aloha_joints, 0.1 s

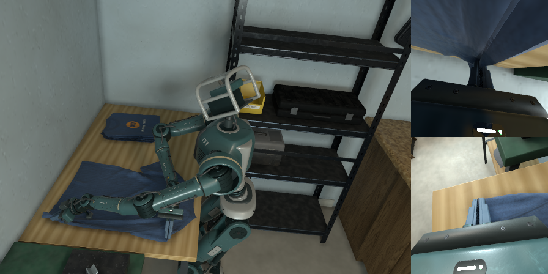R joints 79 -13 -118 96 32 -29 -123, 242 268 829, 1 74 -67, 100 -1 0, 4. L joints 69 20 -93 42 33 -25 -118, 763 229 826, 82 1 -57, -1 100 0, 3. Torso joints 386. Base. Camera 140 1253 2025, -1 -83 -55, -99 -5 9
[1.212, 0.355, -1.625, 0.729, 0.581, -0.433, -2.057, 0.03, 1.371, -0.230, -2.060, 1.682, 0.565, -0.501, -2.143, 0.03, 0.386, 0.000, 0.000, 0.000]

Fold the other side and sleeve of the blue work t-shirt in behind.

[1.227, 0.372, -1.622, 0.771, 0.580, -0.461, -2.053, 0.03, 1.369, -0.191, -2.030, 1.729, 0.537, -0.515, -2.122, 0.01, 0.386, 0.000, 0.000, 0.000]
